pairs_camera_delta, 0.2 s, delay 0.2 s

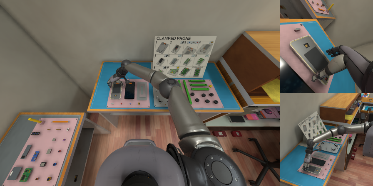R -174 -54 695, 0 51 86, -99 9 -5, 81, tips 13 -10 104, 18 88 105, 3 88 105, -11 89 102. Base. Head 0 59. Camera 602, 0 -51 -86

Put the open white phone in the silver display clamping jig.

position x=+0 y=+8 z=+12 rotation rx=-0.1 ry=-0.3 rz=-0.4 grip=-3 thumb thumb_x=+0 thumb_y=+3 thumb_z=+1 index index_x=+0 index_y=-5 index_z=+1 middle middle_x=+0 middle_y=-5 middle_z=+0 ring ring_x=+0 ring_y=-4 ring_z=+0 | base forward=+0 left=+0 turn_left=+0.0
